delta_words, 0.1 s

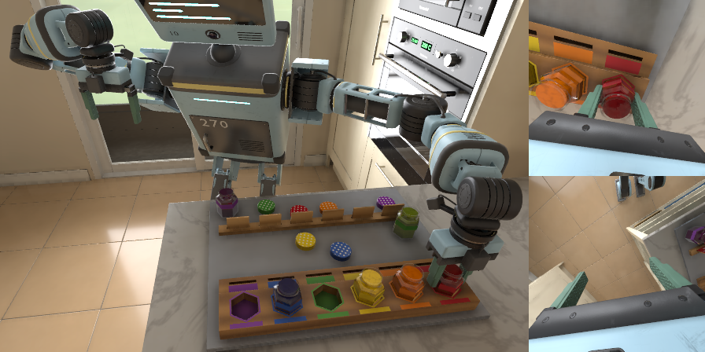R -379 353 762, 0 100 0, 98 0 -20, 110. L 371 546 414, 0 100 -1, 99 0 12, 50. Base. Camera 608, 0 58 82, 100 0 0

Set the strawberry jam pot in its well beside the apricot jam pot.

R right 0 L down 1 tipaway 0 open 10 B500500500
